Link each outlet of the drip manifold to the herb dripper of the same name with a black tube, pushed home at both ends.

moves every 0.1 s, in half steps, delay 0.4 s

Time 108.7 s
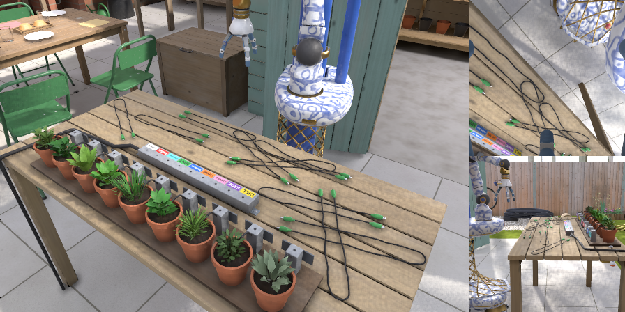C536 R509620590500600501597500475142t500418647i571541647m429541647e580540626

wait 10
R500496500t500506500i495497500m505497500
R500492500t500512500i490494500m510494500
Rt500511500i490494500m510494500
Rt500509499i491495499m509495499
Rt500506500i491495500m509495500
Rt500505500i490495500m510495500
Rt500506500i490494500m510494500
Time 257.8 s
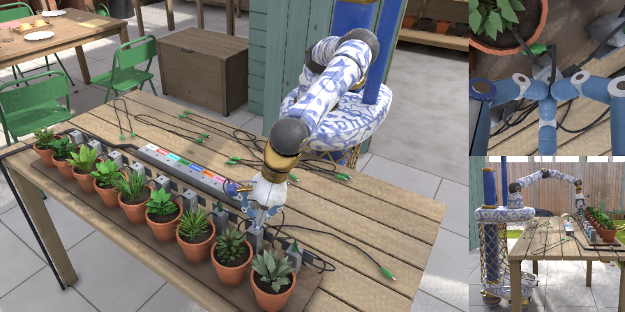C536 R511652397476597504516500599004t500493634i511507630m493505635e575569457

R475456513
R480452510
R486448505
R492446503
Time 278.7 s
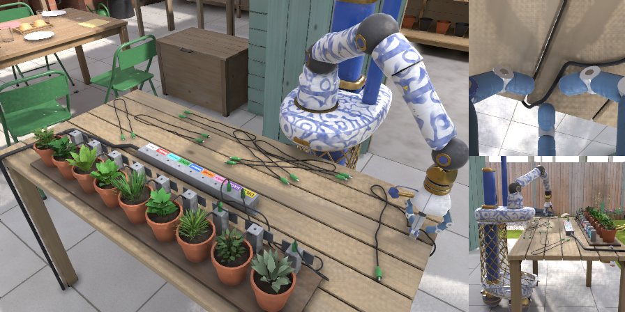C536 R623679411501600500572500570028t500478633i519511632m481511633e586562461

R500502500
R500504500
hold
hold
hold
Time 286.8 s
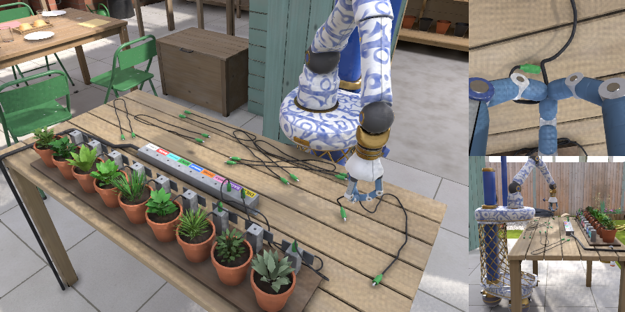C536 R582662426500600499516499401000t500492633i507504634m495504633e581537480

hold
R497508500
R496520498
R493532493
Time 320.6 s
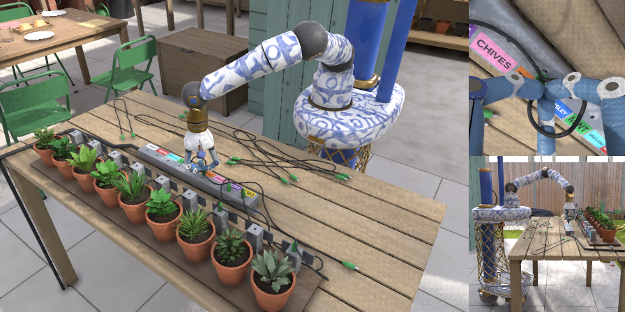C536 R474666467500600500406500534009t500485632i510505632m491505632e548568471

hold
R500500500
R500502500e502506496
R501502502e502506496
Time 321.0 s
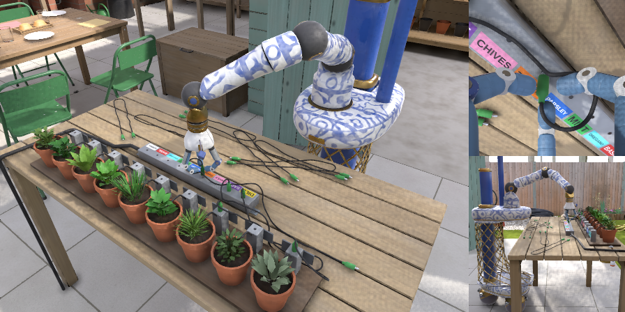C536 R474666467500600500406500534024t500480633i517509633m483510633e548568471

R502502503
R505502506
R507502507
R510502507
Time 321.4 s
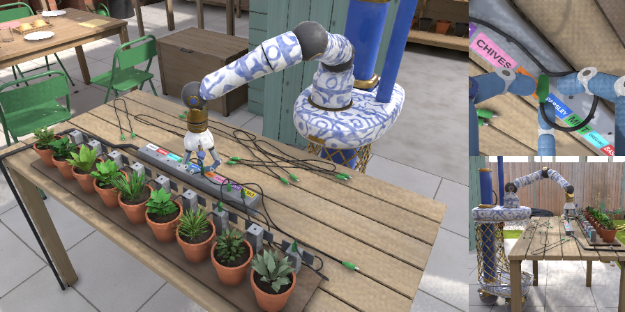C536 R474666467500600500406500534024t500480633i517509633m483510633e548568470

R509502509
R507502510
R505502506
hold
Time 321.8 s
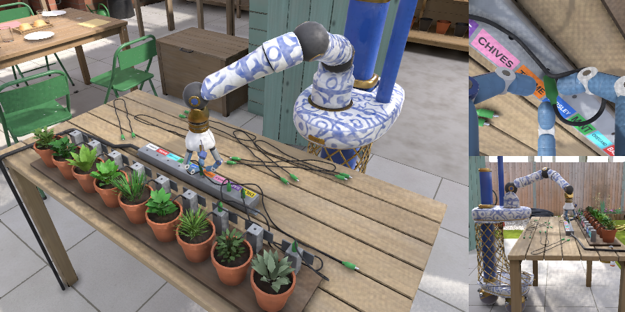C536 R475666468500600500406500534024t500480633i517510633m483510633e549568470

R501500502
hold
hold
hold
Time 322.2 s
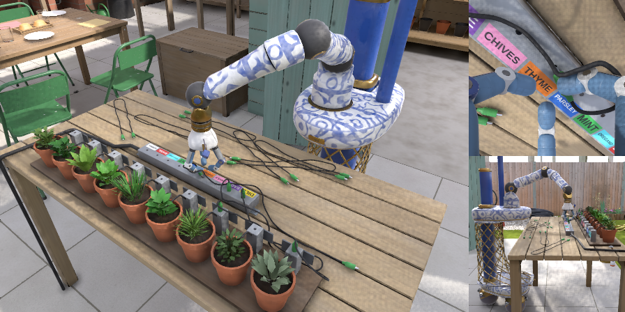C536 R476667470500600500406500534024t500480633i517510633m483510633e550567470

hold
hold
hold
hold
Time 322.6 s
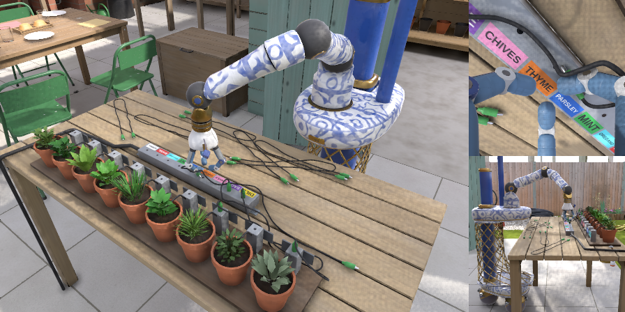C536 R477667470500600500406500534024t500480633i517510633m483510633e550567470

hold
hold
hold
hold
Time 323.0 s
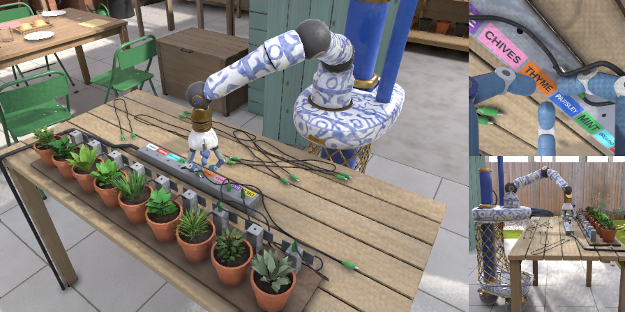C536 R476667470500600500406500534024t500480633i517510633m483510633e550567470

hold
hold
hold
hold
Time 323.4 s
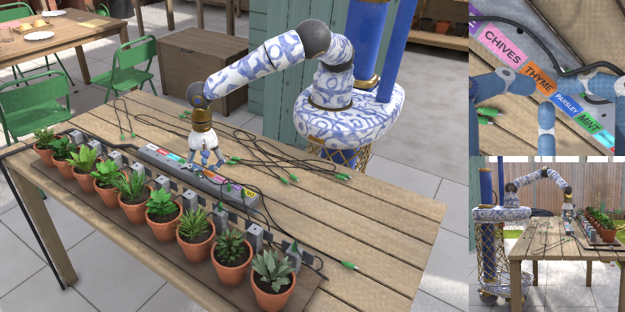C536 R476667470500600500406500534024t500480633i517510633m483510633e550567470

hold
R491500501492484496500
R481500504484468492500
R476498505482462488500
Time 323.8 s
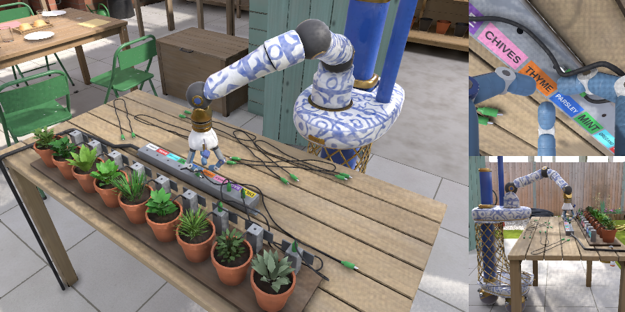C536 R476667470500600500406500534024t500480633i517510633m483510633e550567470

R476498505482462488500
R476498505481462491500
R476500505481462491500e450518533
R478500504482462488500e450526533
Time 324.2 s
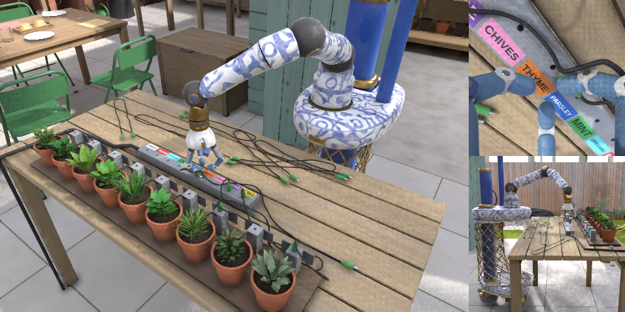C536 R475667470503600495403504523024t500480633i517510633m483510633e545566474

R479500505482462488500e448530537
R477500506481462491500
R477500506483466490500
R487500502490480493500
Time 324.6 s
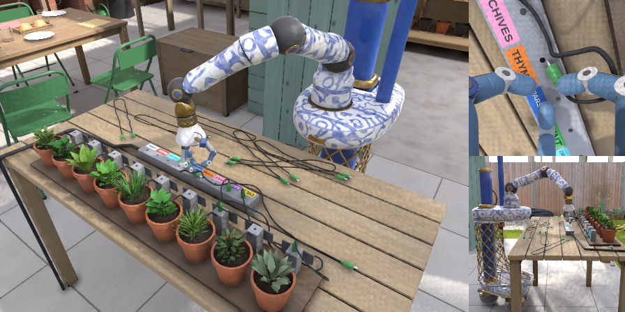C536 R469667471516597483402515489024t500480633i517510633m483510633e531570483

R496500501
hold
R500500500498500501500
hold
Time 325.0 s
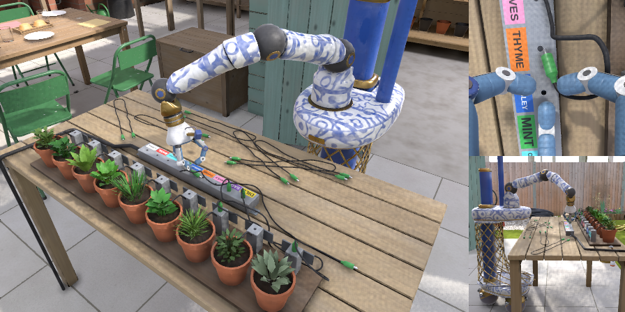C536 R465667472529593477410519462024t500480633i517510633m483510633e522577491

hold
R502500499498488501500
R500502497497474502500
R501506494494468502500
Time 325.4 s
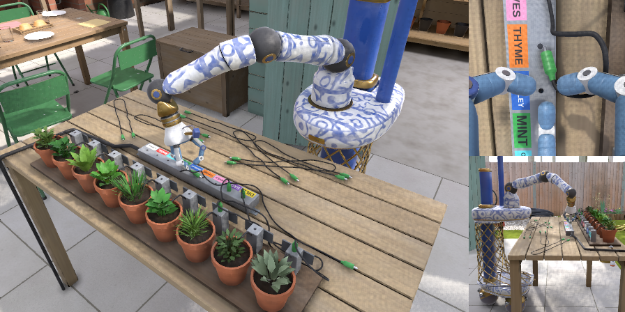C536 R465667472530593476410519460024t500480633i517510633m483510633e522577491

R501510494493468500500
R501512494493470500500
R500512493494472502500
R503508493496480501500
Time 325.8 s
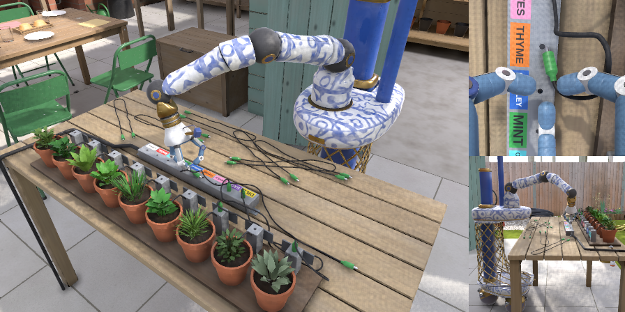C536 R465667471531592478414517452024t500480633i517510633m483510633e521578492

R507506493497488500500
R507504493
R505502494500498500500
R503500498
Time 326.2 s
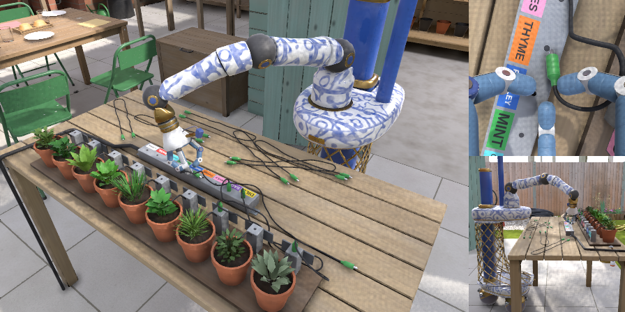C536 R465670470535592481428514432024t500480633i517510633m483510633e519582493

hold
hold
R500500500
hold
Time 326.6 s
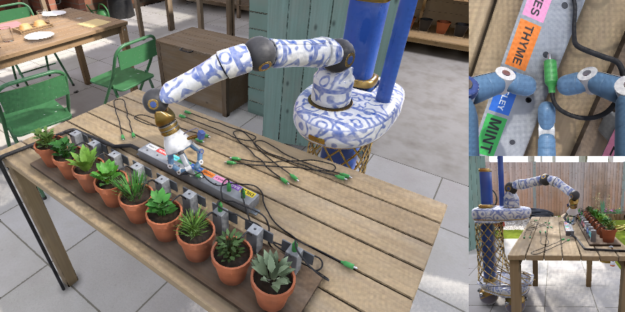C536 R467671468537591482432513428024t500480633i517510633m483510633e519583492

R500500497
R501500494
R503502493
R501502494
R500500497
hold
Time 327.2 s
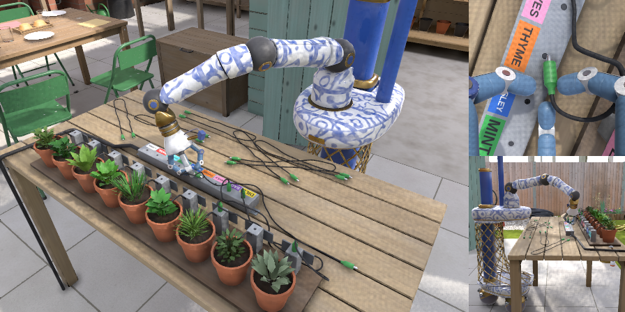C536 R467671468537591482432513428024t500480633i517510633m483510633e519584492

hold
Rt500506500i495498500m504498500
hold
Rt500505500i495497500m504498500
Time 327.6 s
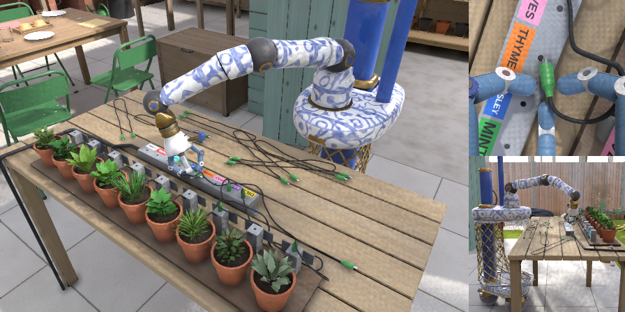C536 R467671467537591482432513428024t500480633i517510633m483510633e519584492

Rt500504500i495497499m505497500
Rt500499500i499499499
Rm505497500
Rm505497500
Rm505497500
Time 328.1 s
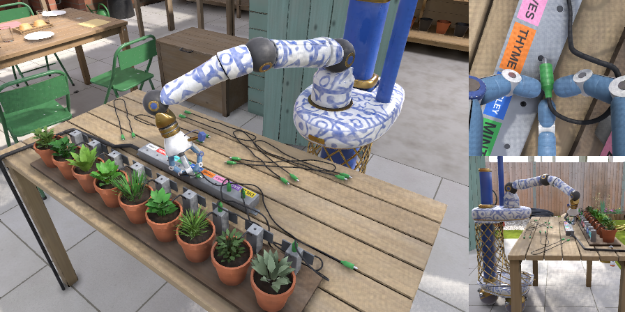C536 R467671467537591482432513428015t500485633i513508634m487508633e519584492

Rm505497500
Rm505497500
Rm505497499
Rt500501499i499499499m502499498
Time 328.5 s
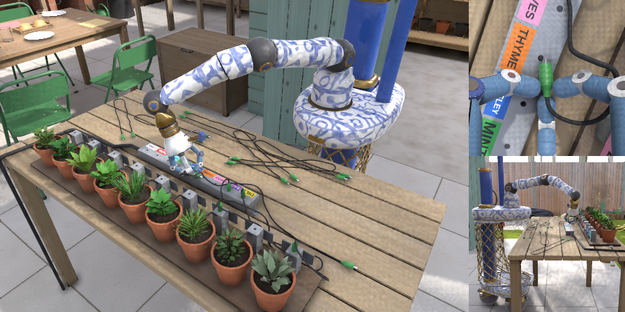C536 R467671467537591482432513428011t500484633i513507633m491505633e519584492

Rt500504498i496498497m503498496
Rt500505500i496498500m502499500
Rt500505501m502499501
Rt500504501i497498501
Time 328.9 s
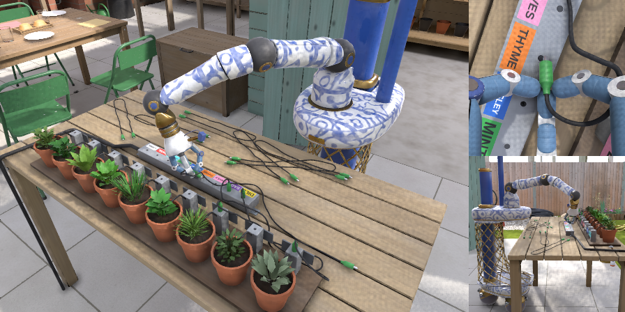C536 R467671467537591482432513428006t500484633i512507633m497501633e519584492

Rt500505500i496497500
Rt500506499i495497499
Rt500504499i497498499
Rt500504497i495497496m505497496
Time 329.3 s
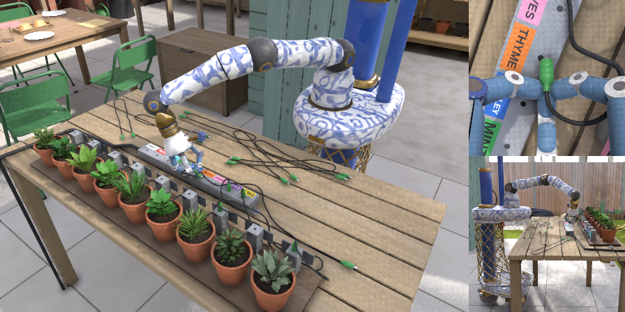C536 R467671467537591482432513428001t500488633i510506633m498501633e519584492

Rt500504496i494497495m506496495
Ri494497496
R502498499t500505497
R504492499i494497496
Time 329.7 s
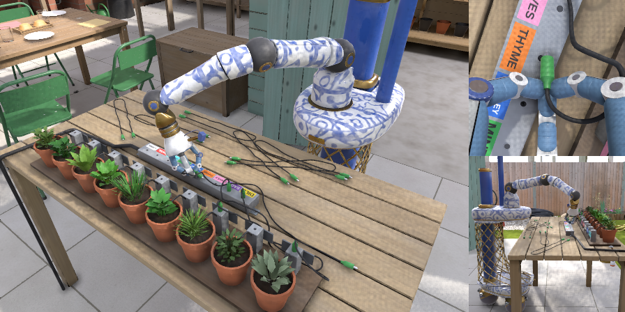C536 R467671467537591482432513428000t500490635i509505634m497502635e519584492

R506486498
R509480499m507496495
R510476497
R510476497
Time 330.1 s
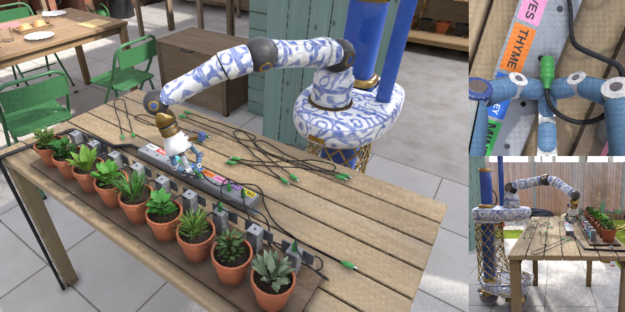C536 R467671467537591482432513428000t500490634i509505634m498502634e519584492

R507480500t500505496i493496495
hold
Rm507495494
hold
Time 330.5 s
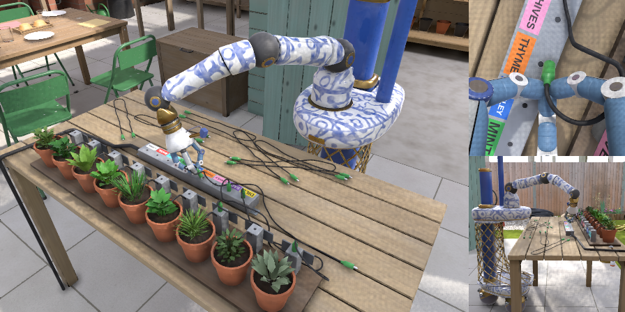C536 R469667467536591482432513428000t500491634i509505634m498502634e521579491

Rt500506496
R501500502i493496495m508495494
R503502508e504500495
R504504512
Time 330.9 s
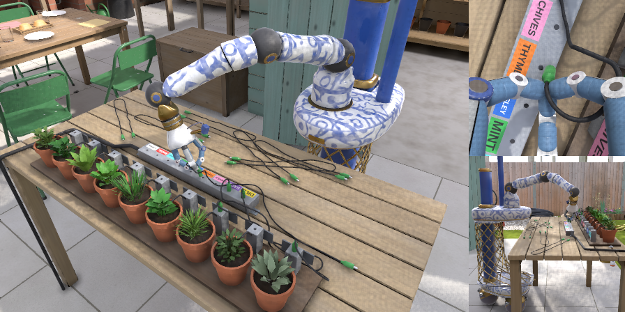C536 R470665466537591482432513428000t500491634i509505633m498502634e522577491

R504504512i492496495
R503502510
hold
Rm508495493
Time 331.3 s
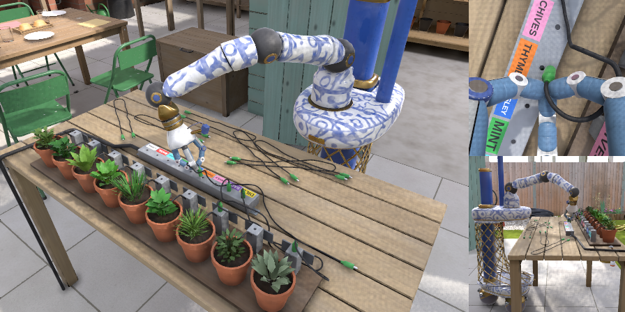C536 R470665467537591482432513428000t500491634i509505633m498502634e522577490

Rt500506496i492496494
Rm509494493
R500502500
R499504498t500507496
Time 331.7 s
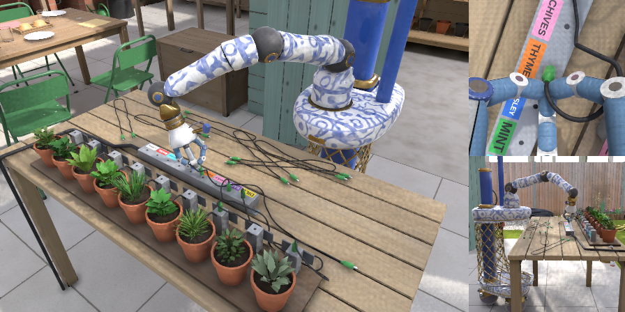C536 R471666469537591482432513428000t500491634i509505633m498502634e523576490

R499506498
R500506500t500507495i491495494m510494492
R500504500
R499504498
R499504498
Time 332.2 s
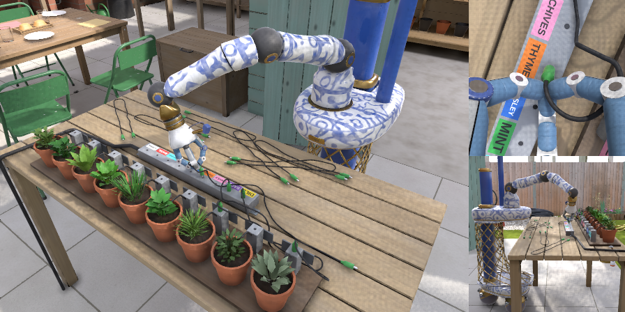C536 R471666469537591482432513428000t500491633i509504633m498502634e523577490

R502504499
R503504498
hold
R502502499
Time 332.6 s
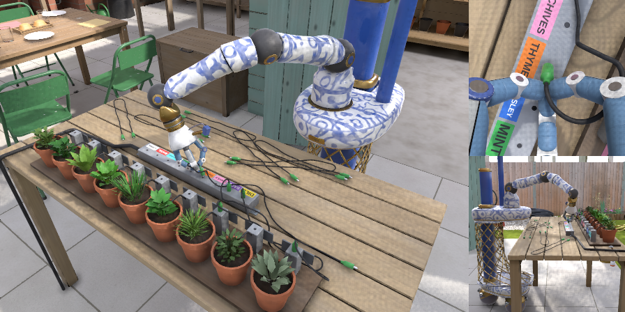C536 R470667469537591482432513428000t500491633i509504633m498502634e522578490

hold
hold
hold
R500494500
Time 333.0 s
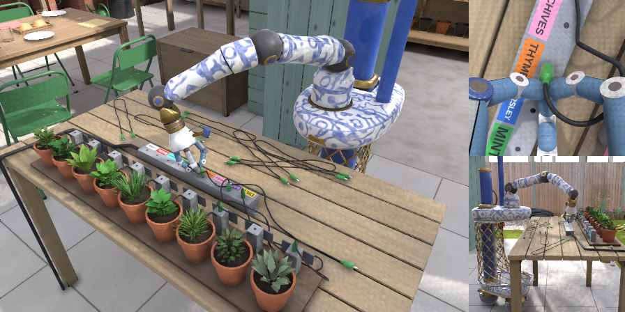C536 R471668469537591482432513428000t500491633i509504633m498502634e522578490

R500488503
R500486503
R498488504
hold
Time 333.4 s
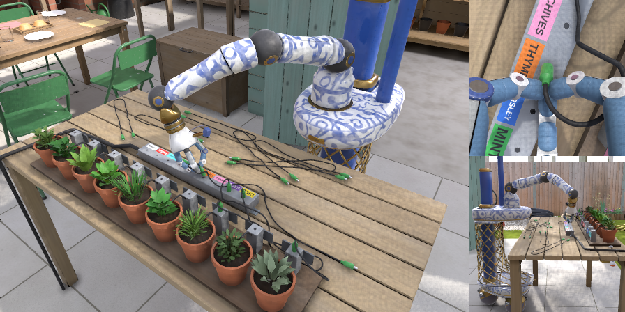C536 R471668468537591482432513428000t500491633i509504633m498502634e522578490

hold
hold
hold
hold
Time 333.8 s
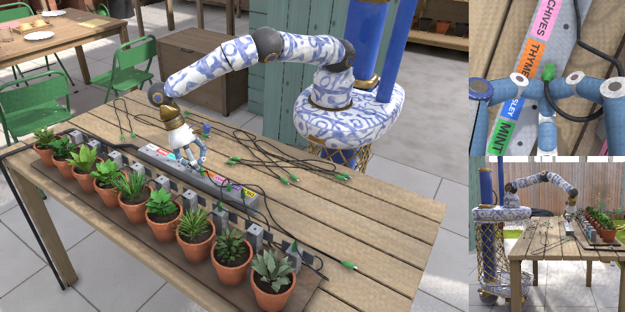C536 R471666469537591482432513428000t500491633i509504633m498502634e523577490

hold
R500502500
R501504502
R501504502
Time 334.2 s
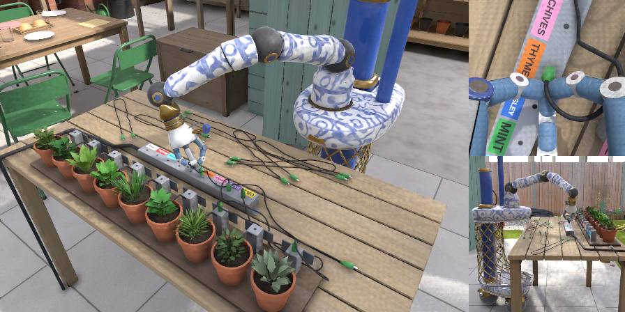C536 R471666469537591482432513428000t500491633i509504633m498502634e523577490

R502504499
hold
hold
hold
